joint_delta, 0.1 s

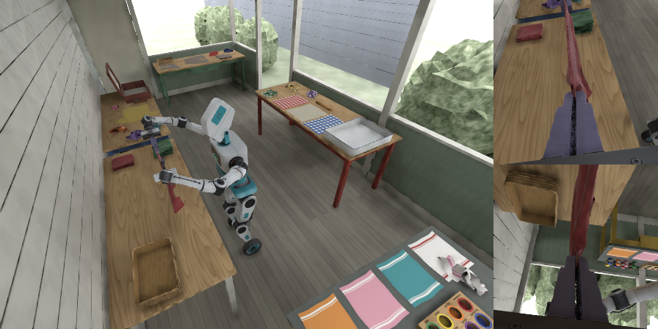R joints 116 39 -89 57 -31 89 -58, 536 -131 517, 0 82 -57, -100 0 0, 3. L joints 113 41 -81 58 143 -92 -55, 533 152 516, 1 -82 -57, -100 -1 0, 3. Torso joints 395. Base. Camera 518 1421 1506, -31 -71 -64, -90 44 -5

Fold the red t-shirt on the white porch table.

R500500500500500500500502 L500500500499500499499497 B500500500
